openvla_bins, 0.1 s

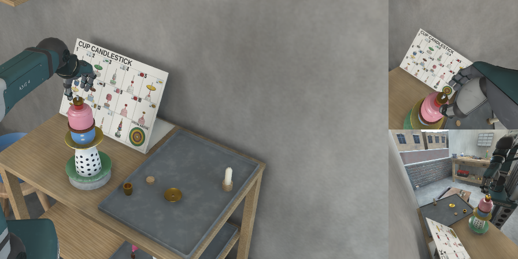R -336 -111 1323, -22 67 71, 53 -53 66, 45, tips 14 17 124, 24 77 125, 7 76 125. Base. Camera 1121, 3 -77 -64

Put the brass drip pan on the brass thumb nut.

128 128 128 128 128 128 158 128 120 127 126 136 127 129 121 115 128 128 128
